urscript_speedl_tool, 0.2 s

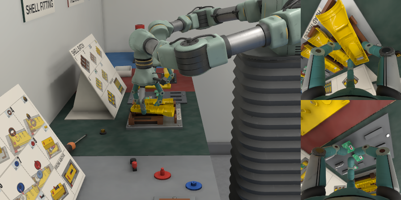R 27 471 1677, 0 100 0, 46 0 -89, 20, tips 0 -18 133, 16 9 133, -15 9 133. L -26 456 1337, 2 100 7, -24 8 -97, 57, tips 0 39 147, 30 -19 146, -30 -19 146. Base. Camera 519, -1 31 95, 100 3 0

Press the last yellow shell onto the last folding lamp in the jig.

speedl(in_tool([0.000, 0.000, 0.000, 0.00, 0.00, 0.00]), a=5) # right
rq_move(220) # right
set_thumb([0.000, 0.000, 0.000]) # right
set_index([0.000, 0.000, 0.000]) # right
set_middle([0.000, 0.000, 0.000]) # right
speedl(in_tool([0.000, 0.012, 0.004, -0.01, 0.00, -0.18]), a=5) # left
rq_move(159) # left
set_thumb([0.000, 0.000, 0.000]) # left
set_index([0.000, 0.000, 0.000]) # left
set_middle([0.000, 0.000, 0.000]) # left
set_base([0.000, 0.000, 0.00])
